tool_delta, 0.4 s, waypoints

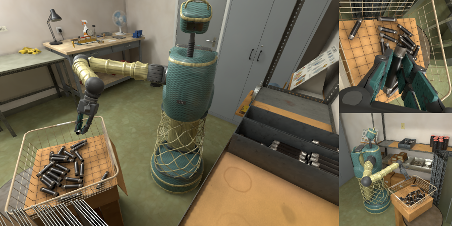R -414 582 646, -30 85 -43, -95 -29 9, 21. Base. Camera 1587, 3 58 81, 100 -6 0

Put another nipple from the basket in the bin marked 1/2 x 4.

R590404432505518484479 B500500500
